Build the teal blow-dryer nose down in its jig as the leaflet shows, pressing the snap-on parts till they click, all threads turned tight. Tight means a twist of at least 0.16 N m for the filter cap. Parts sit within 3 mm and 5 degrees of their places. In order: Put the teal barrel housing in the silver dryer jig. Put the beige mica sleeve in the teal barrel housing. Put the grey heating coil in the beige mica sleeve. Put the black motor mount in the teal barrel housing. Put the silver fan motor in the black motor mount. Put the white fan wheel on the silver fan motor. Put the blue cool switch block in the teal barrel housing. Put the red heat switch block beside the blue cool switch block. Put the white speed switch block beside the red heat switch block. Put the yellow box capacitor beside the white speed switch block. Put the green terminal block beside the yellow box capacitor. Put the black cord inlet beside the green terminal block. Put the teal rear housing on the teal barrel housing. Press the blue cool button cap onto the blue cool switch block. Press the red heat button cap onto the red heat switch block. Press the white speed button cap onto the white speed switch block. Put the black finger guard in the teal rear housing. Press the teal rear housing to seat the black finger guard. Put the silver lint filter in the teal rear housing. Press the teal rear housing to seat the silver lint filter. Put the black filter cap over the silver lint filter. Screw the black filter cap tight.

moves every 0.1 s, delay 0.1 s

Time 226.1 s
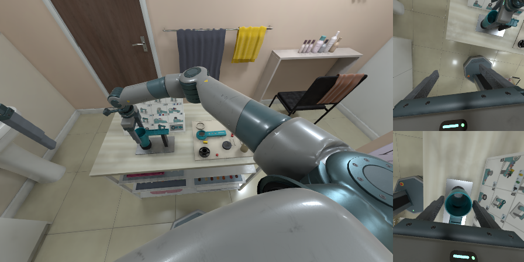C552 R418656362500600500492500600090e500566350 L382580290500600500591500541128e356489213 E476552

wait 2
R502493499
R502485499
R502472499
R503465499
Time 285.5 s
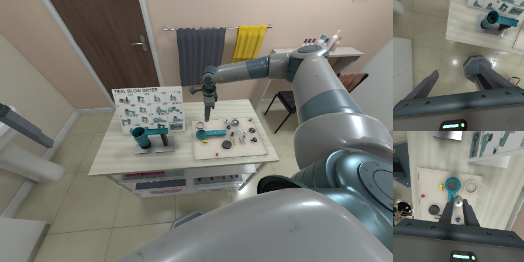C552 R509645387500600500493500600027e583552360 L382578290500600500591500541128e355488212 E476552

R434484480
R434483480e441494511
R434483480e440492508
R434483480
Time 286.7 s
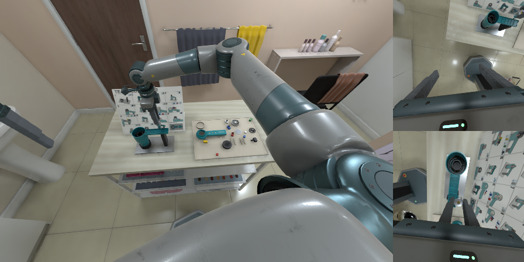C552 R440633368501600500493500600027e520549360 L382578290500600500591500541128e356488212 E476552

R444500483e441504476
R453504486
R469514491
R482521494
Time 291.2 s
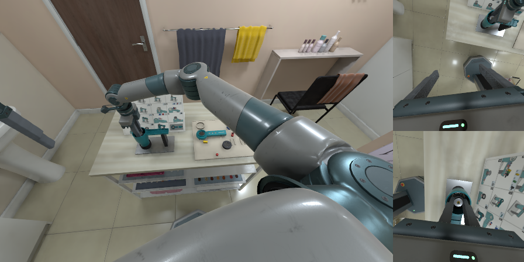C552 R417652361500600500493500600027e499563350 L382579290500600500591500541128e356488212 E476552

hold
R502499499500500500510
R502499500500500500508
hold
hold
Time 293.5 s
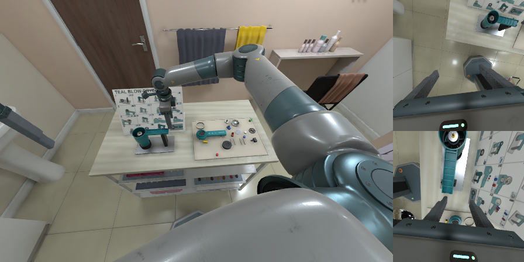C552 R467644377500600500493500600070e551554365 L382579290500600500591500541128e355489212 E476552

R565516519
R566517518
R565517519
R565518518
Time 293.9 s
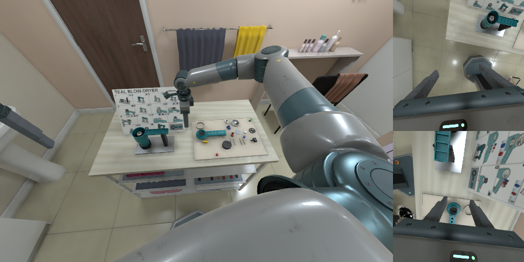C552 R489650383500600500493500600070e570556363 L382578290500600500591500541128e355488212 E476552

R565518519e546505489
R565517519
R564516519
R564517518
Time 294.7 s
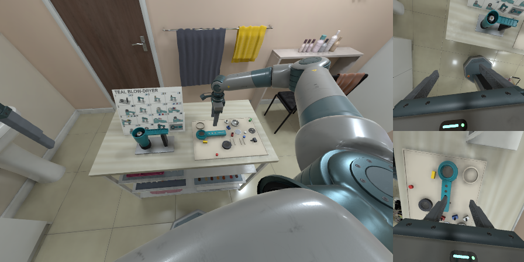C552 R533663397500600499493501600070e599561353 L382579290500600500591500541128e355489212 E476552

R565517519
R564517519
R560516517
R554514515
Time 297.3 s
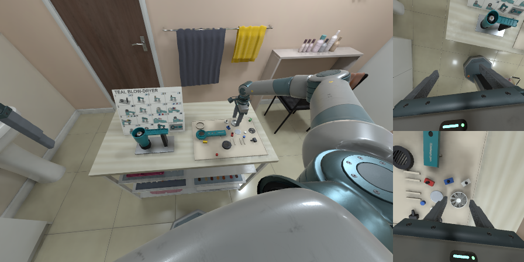C552 R569677408500600500493500600070e610566346 L382579290500600500591500541128e355489212 E476552

hold
R500501499
hold
hold
R500499499500500500460
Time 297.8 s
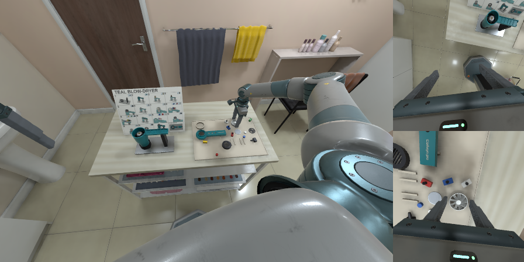C552 R569680408500600500493500600070e609568347 L382579290500600500591500541128e355488212 E476552

R500499499500500500460
R500499499500500500460
R500499499500500500490
R500499499500500500490
R500499499500500500490
hold
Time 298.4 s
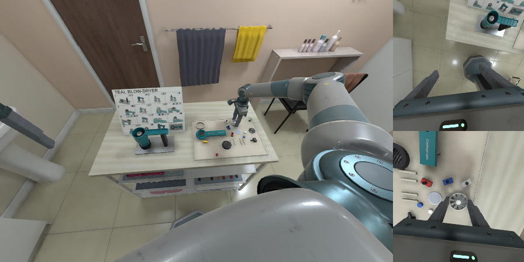C552 R569680408500600500493500600056e609568347 L382579290500600500591500541128e355489212 E476552

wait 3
R500492499
R499484499
R496474498e504487500
R491468495e504483500
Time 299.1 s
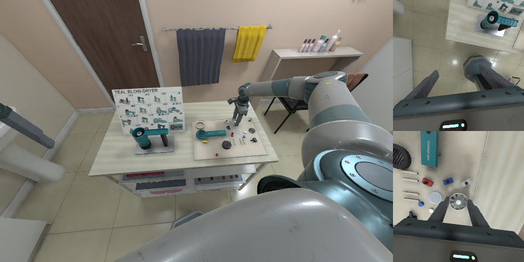C552 R569676408500600500493500600056e610566346 L382579290500600500591500541128e355488212 E476552

R476467490
R459469486
R445474482
R438477481
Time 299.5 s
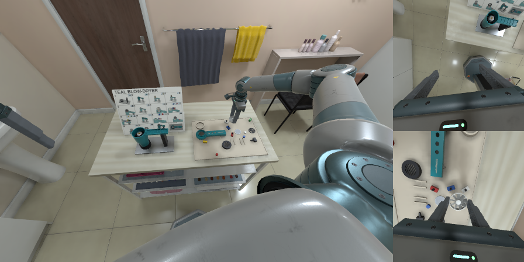C552 R557666404500600500493500600056e609561348 L382578290500600500591500541128e355488212 E476552

R435480479
R434480479e470493517
R435481478e465492519
R435481478e462491519
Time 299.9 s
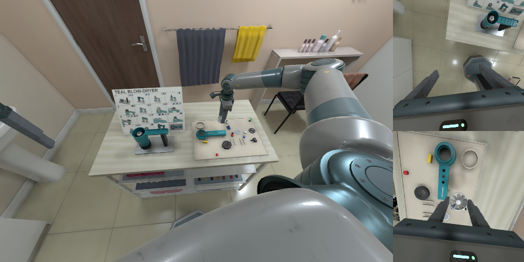C552 R535660398500600500493500600056e600559353 L382579290500600500591500541128e355488212 E476552

R435481478
R435481479
R435481479
R435481479
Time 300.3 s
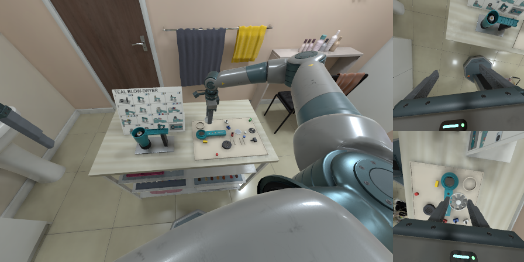C552 R513653391500600500493500600056e586556359 L382578290500600500591500541128e355488212 E476552

R435481478
R435481478e448494512
R435481479e443492511
R435481479500499501500 Le500500503
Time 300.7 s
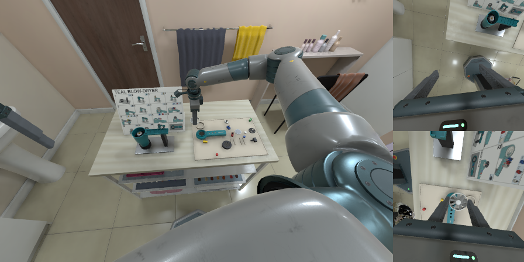C552 R490647384500600500493500600056e569554364 L382579290500600500591500541128e355488212 E476552

R435482479
R435482479
R435485479
R435487479
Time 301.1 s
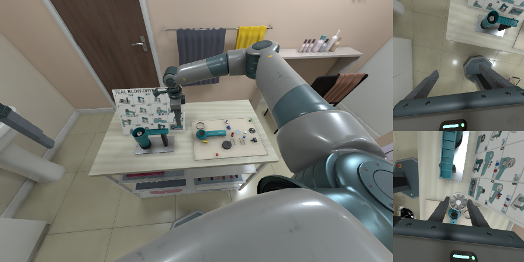C552 R471642378500600500492500600056e554552365 L382579290500600500591500541128e355488212 E476552

R434489479
R434491478
R434493478
R435493479
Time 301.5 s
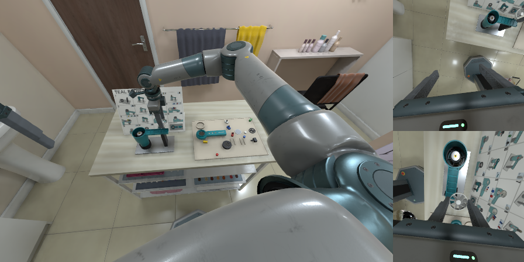C552 R445638370500600499492501600056e528552362 L382579290500600500591500541128e356488212 E476552

R437495479
R440498480
R448503483
R460508486
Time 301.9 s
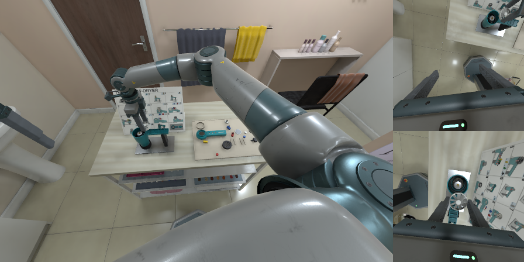C552 R426638364500600499492501600056e512553357 L382579290500600500591500541128e356488212 E476552

R476512492
R489514496
R498511499
hold
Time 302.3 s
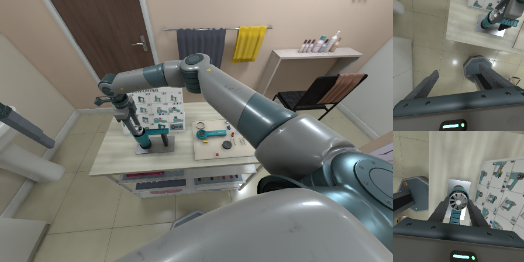C552 R417643361500600500492500600056e500557351 L383579290500600500591500541128e356488212 E476552

hold
hold
hold
hold
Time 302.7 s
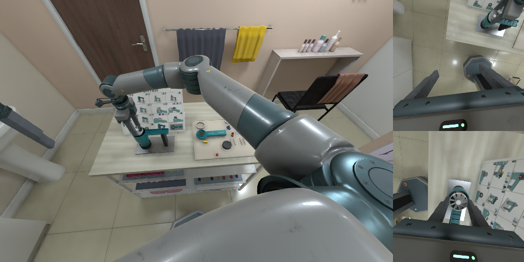C552 R417643361500600500492500600056e500557351 L382579290500600500591500541128e356488212 E476552

hold
R503499500
hold
hold
hold
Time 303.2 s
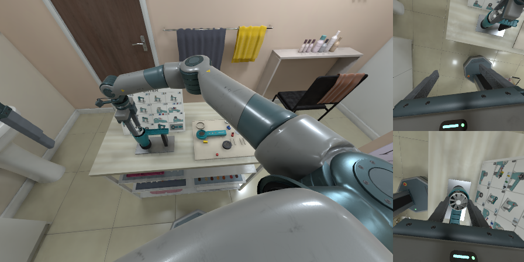C552 R417643361500600500492500600056e501557352 L382579290500600500591500541128e356488212 E476552

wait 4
R502500499
R502502499
R502504499
R502506499
R502506499
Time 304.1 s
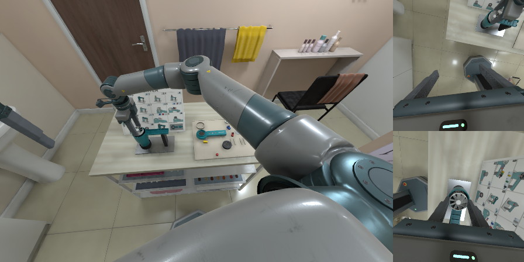C552 R417644361500600500492500600056e501558351 L382579290500600500591500541128e356488212 E476552

R502506500
R502499499
hold
hold
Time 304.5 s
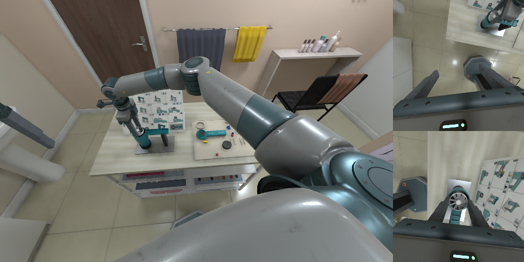C552 R417645362500600500492500600056e500559352 L382579290500600500591500541128e356488213 E476552

hold
hold
hold
hold
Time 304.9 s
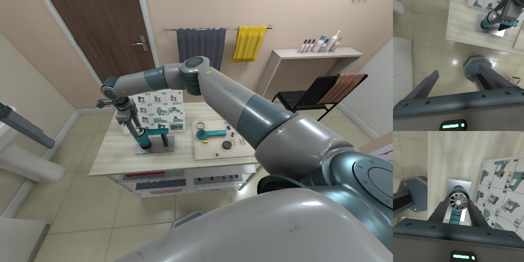C552 R417645361500600500492500600056e501558352 L382579290500600500591500541128e356488212 E476552

R502502500
R502504500
R502507500
R502499499
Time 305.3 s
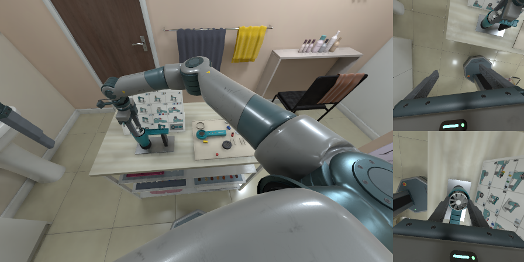C552 R417645362500600500492500600056e500559352 L382579290500600500591500541128e356488213 E476552

hold
hold
R501499500
hold
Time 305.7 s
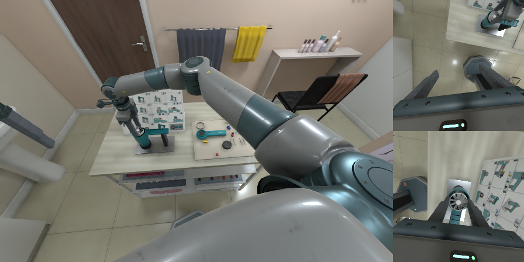C552 R417645361500600500492500600056e501558351 L382579290500600500591500541128e356488212 E476552

hold
R502497499
R501495499
R501493499
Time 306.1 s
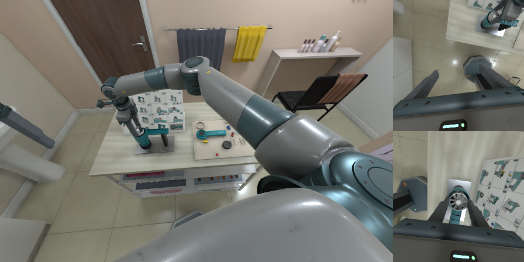C552 R417644361500600500492500600056e501558352 L382579290500600500591500541128e356488212 E476552

R501493499
hold
hold
hold
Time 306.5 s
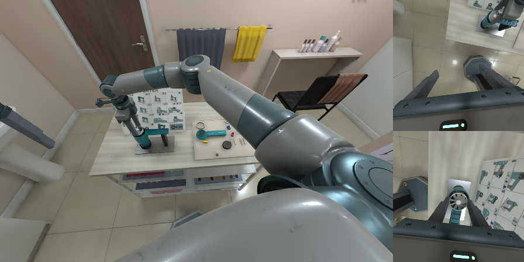C552 R417643361500600500492500600056e501557352 L382579290500600500591500541128e356488212 E476552

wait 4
R502501500500501499500
R502503500
R502503500
hold
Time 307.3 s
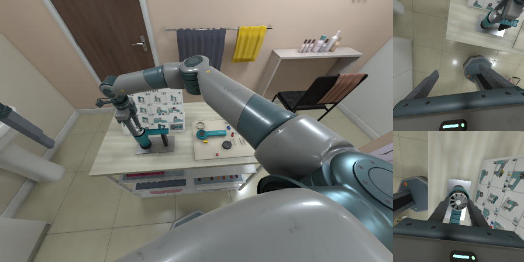C552 R417644361501600500493500600056e500558351 L382579290500600500591500541128e356488212 E476552

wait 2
R502500500
R503502500
R503505500
R502506499
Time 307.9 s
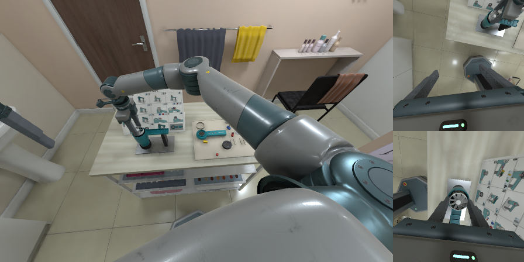C552 R418645362501600500493500600056e500559351 L382579290500600500591500541128e356488212 E476552

R502506499
R502506499
R502506499
R502505499
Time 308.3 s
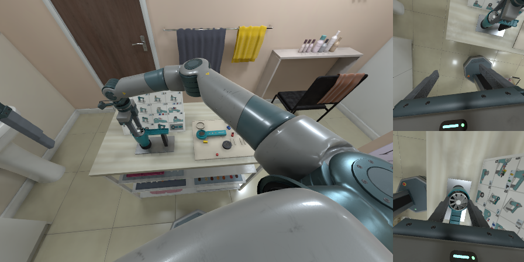C552 R418647362501600500493500600056e500560351 L382579290500600500591500541128e356488212 E476552

hold
R502499499
R502499499500500500500
hold
